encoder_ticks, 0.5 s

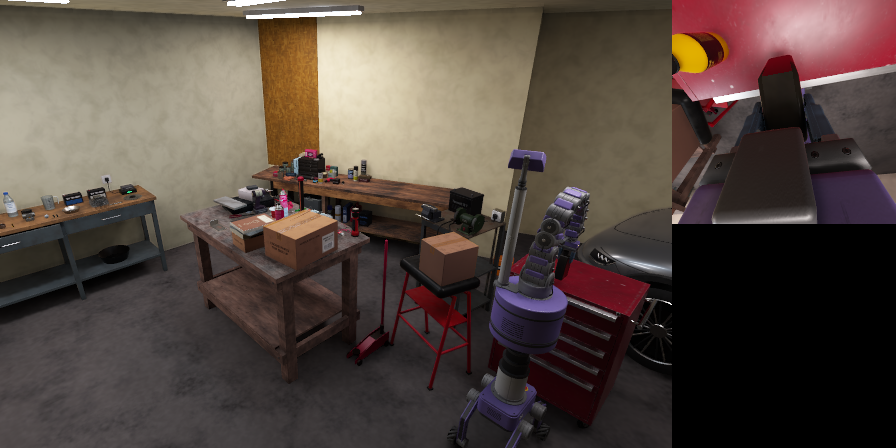R joints -1 5 4 29 -10 16 6, 434 -4 254, 0 1 -100, -1 -100 -1, 54. Torso joints 192. Base. Camera -1943 -603 1391, 62 67 -40, 73 -68 0
2034,2109,2096,2381,1930,2227,2120,54,192,0,0,2048

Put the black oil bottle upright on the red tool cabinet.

2023,2166,2102,2339,1928,2226,2102,47,192,0,0,2048
